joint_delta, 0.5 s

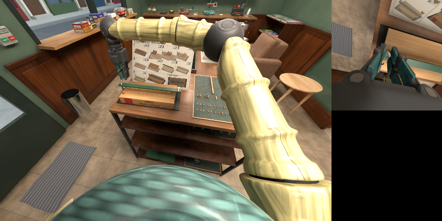R joints 112 -8 81 70 115 87 -101, 700 339 135, -1 0 -100, -6 -100 0, 15. Torso joints 505. Camera 128 11 492, 66 9 -74, 13 -99 0

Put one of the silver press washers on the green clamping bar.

R496473501469496498497494
